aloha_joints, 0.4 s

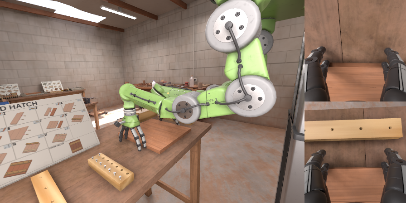R joints -25 -2 60 43 95 144 -39, 501 -121 29, 0 -47 -88, -100 0 -1, 126, tips 18 -74 147, 18 74 147, -18 72 147, -18 -74 147. L joints 3 -16 76 42 134 127 -49, 505 224 18, 1 2 -100, 100 -1 1, 126, tips 19 74 147, 18 -74 146, -18 -72 148, -18 75 146. Torso joints 689. Base. Camera -12 627 364, 65 -73 -21, -75 -66 -6
[0.052, -0.280, 1.326, 0.738, 2.337, 2.220, -0.854, 1.00, 0.019, 0.074, 0.147, 0.018, -0.074, 0.146, -0.018, -0.072, 0.148, -0.018, 0.075, 0.146, -0.436, -0.035, 1.049, 0.746, 1.665, 2.516, -0.689, 1.00, 0.018, -0.074, 0.147, 0.018, 0.074, 0.147, -0.018, 0.072, 0.147, -0.018, -0.074, 0.147, 0.689, 0.000, 0.000, 0.000]

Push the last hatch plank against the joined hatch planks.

[0.034, -0.292, 1.309, 0.775, 2.336, 2.245, -0.705, 1.00, 0.019, 0.074, 0.147, 0.018, -0.074, 0.146, -0.018, -0.076, 0.145, -0.018, 0.074, 0.146, -0.434, 0.033, 1.025, 0.684, 1.644, 2.606, -0.613, 1.00, 0.018, -0.074, 0.147, 0.018, 0.074, 0.147, -0.018, 0.077, 0.145, -0.018, -0.078, 0.145, 0.689, 0.000, 0.000, 0.000]
